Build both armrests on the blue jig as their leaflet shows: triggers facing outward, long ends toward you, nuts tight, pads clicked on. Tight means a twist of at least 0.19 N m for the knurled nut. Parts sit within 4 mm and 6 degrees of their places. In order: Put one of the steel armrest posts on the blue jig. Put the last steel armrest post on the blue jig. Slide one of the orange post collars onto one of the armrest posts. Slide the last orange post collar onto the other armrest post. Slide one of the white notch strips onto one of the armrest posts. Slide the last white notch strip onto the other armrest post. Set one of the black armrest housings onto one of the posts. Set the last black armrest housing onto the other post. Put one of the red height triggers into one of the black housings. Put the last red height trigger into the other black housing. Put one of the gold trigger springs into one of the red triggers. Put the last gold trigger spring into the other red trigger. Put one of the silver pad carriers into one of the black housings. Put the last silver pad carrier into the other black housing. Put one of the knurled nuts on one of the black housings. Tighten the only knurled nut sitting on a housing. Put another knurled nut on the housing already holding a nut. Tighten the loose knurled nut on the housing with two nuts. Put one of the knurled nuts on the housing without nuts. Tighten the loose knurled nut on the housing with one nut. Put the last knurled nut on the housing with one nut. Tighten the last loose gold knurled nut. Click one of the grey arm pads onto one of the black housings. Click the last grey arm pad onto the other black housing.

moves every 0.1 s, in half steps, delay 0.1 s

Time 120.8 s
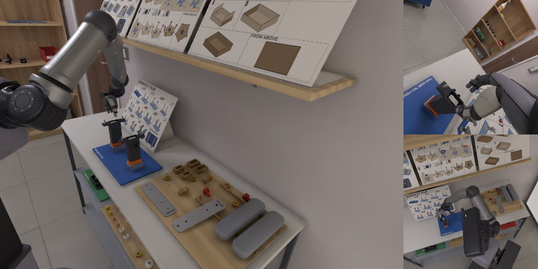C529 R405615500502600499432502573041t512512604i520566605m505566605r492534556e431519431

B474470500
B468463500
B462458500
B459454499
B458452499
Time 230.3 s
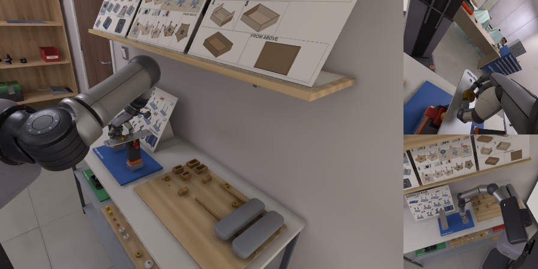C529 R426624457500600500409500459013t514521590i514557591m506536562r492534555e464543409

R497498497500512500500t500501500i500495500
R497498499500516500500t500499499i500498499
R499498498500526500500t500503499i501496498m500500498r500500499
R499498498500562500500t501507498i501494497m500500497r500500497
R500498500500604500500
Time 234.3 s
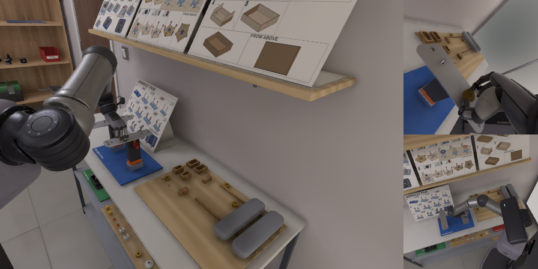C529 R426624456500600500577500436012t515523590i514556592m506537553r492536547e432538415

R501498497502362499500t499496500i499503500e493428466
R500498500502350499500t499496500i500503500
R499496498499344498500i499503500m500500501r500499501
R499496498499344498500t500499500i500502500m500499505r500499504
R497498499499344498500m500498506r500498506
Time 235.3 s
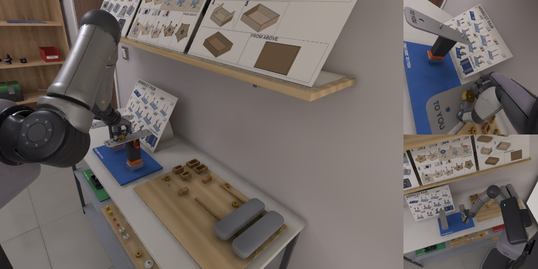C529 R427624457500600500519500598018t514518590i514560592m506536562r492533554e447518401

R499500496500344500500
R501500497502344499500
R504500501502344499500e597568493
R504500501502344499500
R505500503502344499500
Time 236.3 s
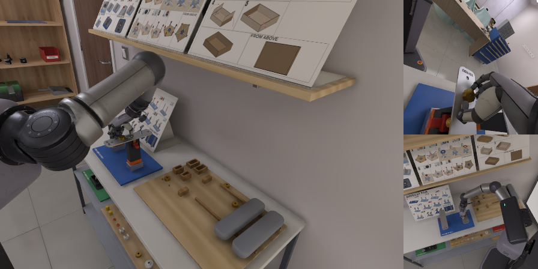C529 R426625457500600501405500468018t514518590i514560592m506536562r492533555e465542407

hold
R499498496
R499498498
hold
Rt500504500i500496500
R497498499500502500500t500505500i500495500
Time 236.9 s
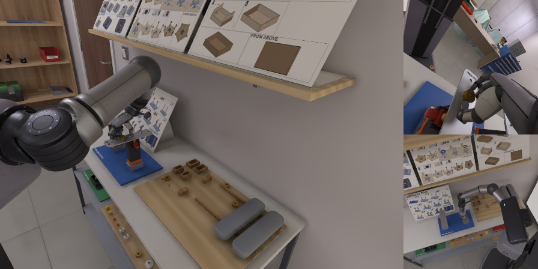C529 R426624457500600500409500458018t514518590i514560592m506536562r492533555e464543409

R499498498500504500500i500495500
R499498498500508500500t500503500i501495500
R499498498500512500500t500499500i501498499
R497498499500516500500t500502499i501496498m500500499r500501499
R499498498500528500500t500506497i501493496m500500497r500500497
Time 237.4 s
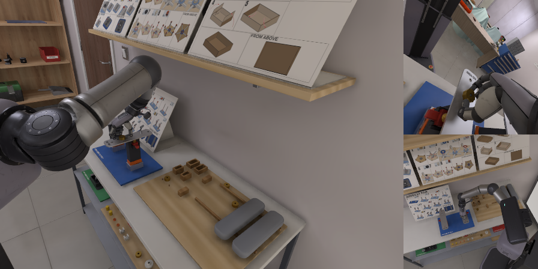C529 R427624457500600500407500462013t514521591i515555592m506536562r492533555e465543408

R500498500500562500500t501507497
R500498500502604499500t501508497i501492497m500500497r500500498
R499498498502634499500t501506498i501493498m500500497r500500498e532434445
R499496496500650500500t501507498i501492498r500500498
R501498497501656502500i501491497m500500497r500500498
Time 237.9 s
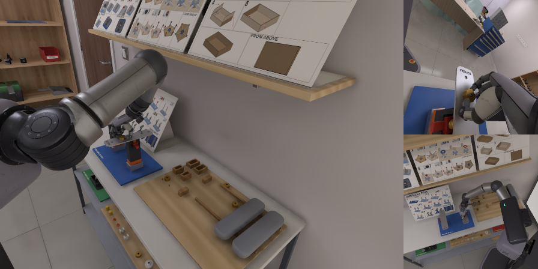C529 R427624457500600501402500518011t514522590i515555591m506536557r492534551e470534400

R501498497501658502500t501508497r500500498
R503498497500658500500m500500497r500500498
R503498495500658500500e401434507
R504498494500658500500
R504498494499658498500m500501499r500501499
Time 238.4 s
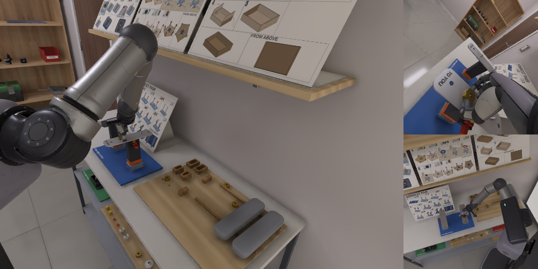C529 R426624458499600500468500595010t513522591i514554592m506536554r492534549e457520399

R504498494501658497500e337472524
R503498495501658496500
R498500494501658497500e391518527
R495502491500658500500t502508496m500501500r500501499
R492502490498658501500
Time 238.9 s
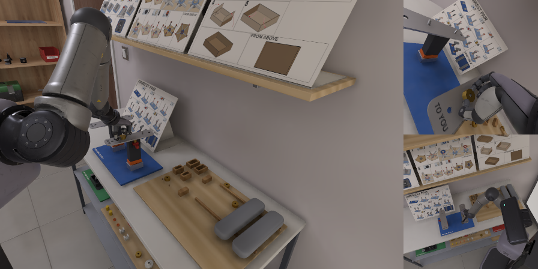C529 R428624458500600502569499573011t514522591i514554592m506537553r492535548e432519404

R491502490496656501500
R489502493497656503500
R490502495499656503500e488578546
R491502497499658503500e495580542
R489502497499650503500e519582538
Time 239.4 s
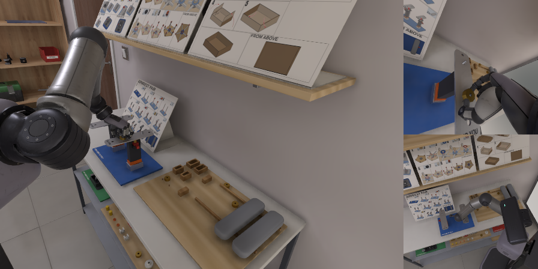C529 R428624457501600501597500474011t514522591i514555592m506538553r492536547e429532412

R491500499499608503500e526564529
R494500500498562501500e522542516
hold
Rt501505498i501494497r500501500
Rt501502498i501496498
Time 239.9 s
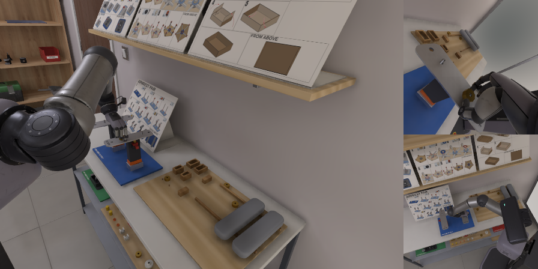C529 R427624456500600500566500425011t515522591i514555592m506538553r492536547e432540416

Rm500499501r500500501
R499498498500498500500t500502499i500497499
R499498498502486499500t500501500i500499500m500500501r500499500
R499498498503466501500t500499500i500501500m500501499r500500499
R499498498502426499500t500497500i500502500
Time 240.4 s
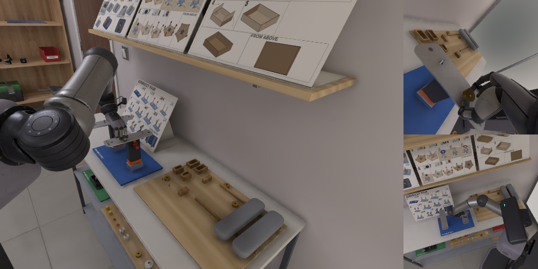C529 R427624457500600500569500427012t515522591i514556592m506537554r492536547e432539416

R499498498500388500500t499496500i499503500
R499498498500362500500t499495500i499504500
R499498498500350500500t499497500m500499502r500500501e502424461
R499498498499346498500t500499500i500502499m500499505r500499504
R499498498499344498500t500501500m500498506r500499505
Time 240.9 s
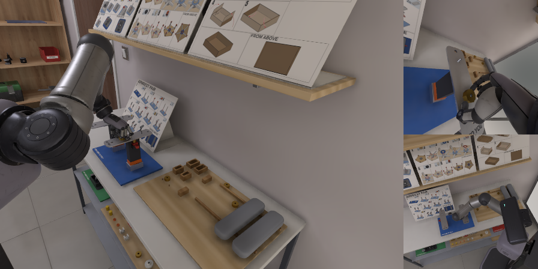C529 R427625457500600501600500498020t514517591i514560592m506538554r492536547e432527410

R499498496499342498500m500499506r500499505
R497498497499342498500m500500505r500499504
R496498495500342500500r500499504
R496498495498344501500e601484467
R496500495498344501500
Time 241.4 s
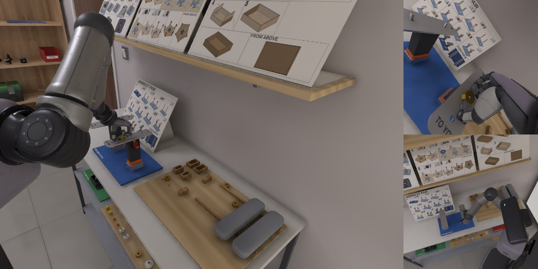C529 R427624458500600501549499587019t514518591i514561591m506537562r492534554e442518402

R497500497499344498500
R499500498502344499500
R502500499502344499500
R504500499502344499500
R506500500501344497500e566574508
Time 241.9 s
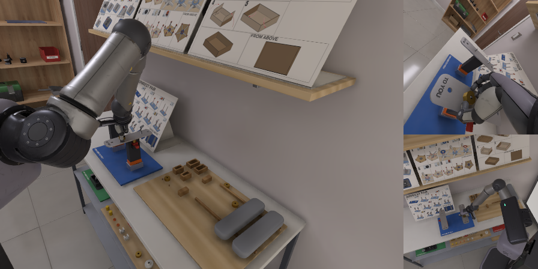C529 R426624457499600500447500585018t514518591i514561591m506537562r492534555e466525397

R507500502501344497500
R505500503502344499500
R503500501500344500500
R501500497500352500500
R501498496498392501500
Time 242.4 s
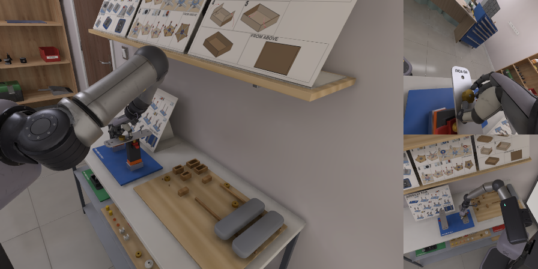C529 R426625457501600501400501493018t514518591i514561591m506537562r492534555e468540405

hold
R499496496498474501500
hold
hold
hold
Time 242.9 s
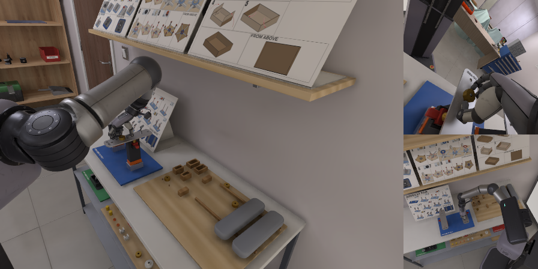C529 R427624457500600500409500458018t514518591i514561591m506537562r492534555e464544409

R496498499500504500500t500504500i500496500
R497498499500506500500t500505500i500495500
R497498499500510500500
R497498499500512500500t500503500i500495500
R497498499499516498500t500499499i500498499
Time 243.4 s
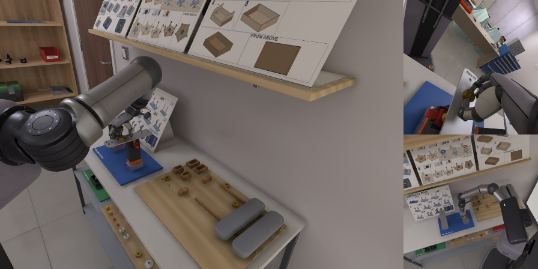C529 R426624457500600500408500461012t514522591i514556592m506537562r492534555e465543408

R497498499500526500500t500502498i501496498m500500499r500500499
R499500498500564500500t500506497i501494496m500500497r500500497e525468473
R500500500500604500500i501494497
R501498497500634500500t501508498i501492498m500500497
R501496496500650500500m500500497r500500498
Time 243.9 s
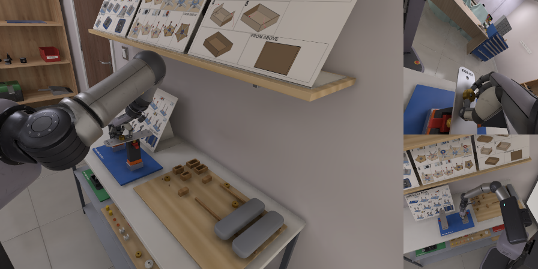C529 R426625458500600500400500508011t513522590i515555591m506537559r492534553e469537403

R501498496501656502500t502507498r500500498
R501498497501658502500m500500497r500500498
R501498497500658500500r500500498
R503498495500658500500e399432508
R504498494501658497500m500500498r500500498
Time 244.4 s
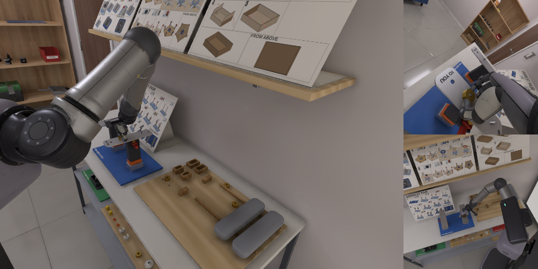C529 R426624458499600499458500591011t514522591i515555592m506537555r492534550e462522398

R506498494501658497500e349458522
R504500494501658497500e339474522
R502500493501658497500m500501499r500501499e356496522
R500500494499658498500
R496500493499658498500
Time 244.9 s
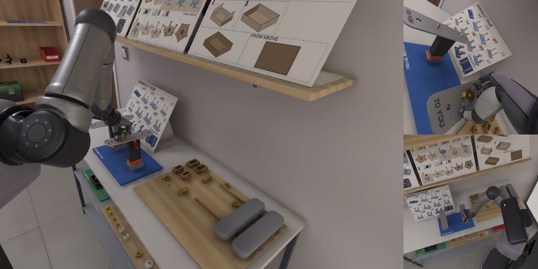C529 R428624458500600501560499580011t514522591i514555592m506538553r492535548e435518402

R493502492498658501500
R491504490496658501500r500501499
R491504492497658503500
R489504493497656503500
R491502497499656503500
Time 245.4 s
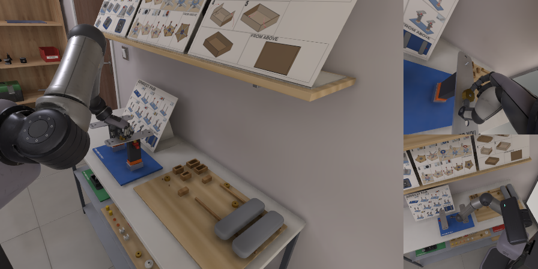C529 R427624457500600501597500474011t514522591i514555592m506538553r492536547e429529411

R491502497499648503500
R493500498498610501500e523562526
R496500499498564501500
hold
R497500499
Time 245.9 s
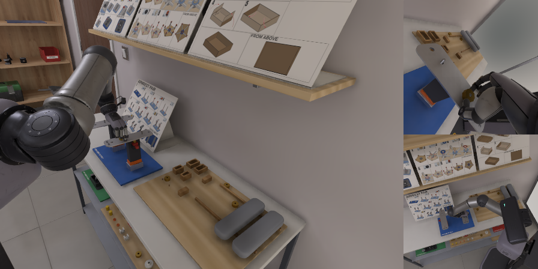C529 R427624457500600500567500425011t514522591i514555592m506538553r492536547e432540416

hold
hold
hold
R499500498500484500500t501505498i501494497
R499500498502464499500t500502499i500498499
R499500498502424499500t500499500i500501500
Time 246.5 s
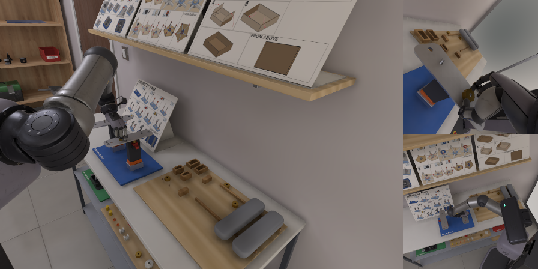C529 R427625456500600500571500429011t514522591i514555592m506538553r492536547e432540416

R499498498502388499500t500498500i500502500
R499498498500362500500t499496500i500503500
R499498498499350498500t499495500i500504500e502426461
R499496498499344498500t499497500i499504500
R499496498499344498500t500499500m500499504r500499504
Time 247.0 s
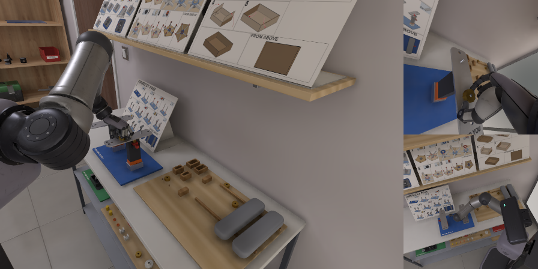C529 R427625457500600501600500509019t514517591i514560592m506538553r492536547e432527410

R497498499499344498500m500498506r500498505
R497498497497344499500m500499506r500498506
R496500495497342499500m499500505r500499505
R496500495498342501500m499500504
R496500495498342501500
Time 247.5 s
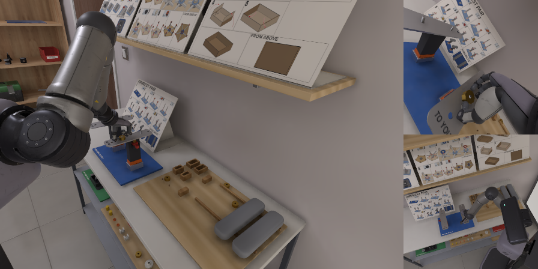C529 R427624458500600501539499592019t514517591i514561592m505536561r492533554e442518402

R496500495500344500500r500500501
R499500496500344500500
R501500497502344499500
R504500501502344499500
R506500500502344499500e568576509
